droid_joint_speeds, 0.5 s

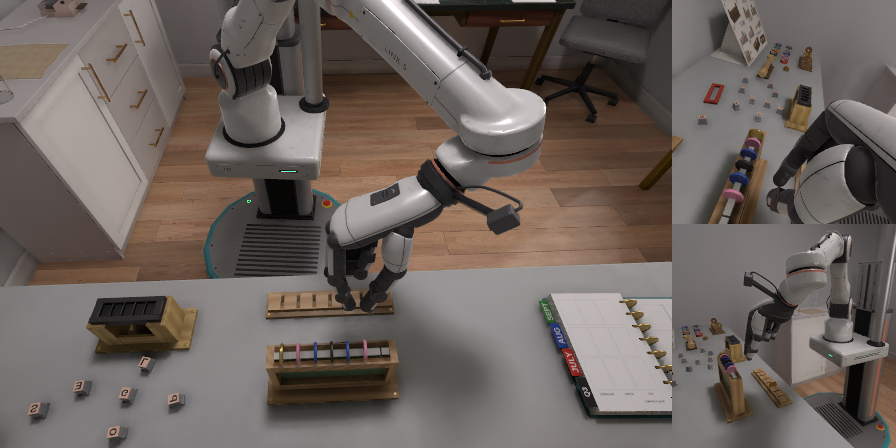R joints -43 36 71 -77 112 111, 637 285 173, 35 -7 -93, -6 -100 5, 0, tips 21 54 176, 23 80 178, 9 63 100, -14 59 90, -30 56 82. Torso joints 437. Camera 888 264 657, -63 -3 -78, -4 100 0

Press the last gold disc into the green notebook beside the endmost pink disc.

[-0.12, -0.20, 0.66, 0.23, -0.39, 0.57, 1.00, 0.000, -0.002, 0.000, 0.000, 0.000, 0.000, 0.000, 0.000, 0.009, 0.000, -0.002, 0.005, -0.001, -0.001, 0.003, 0.000]
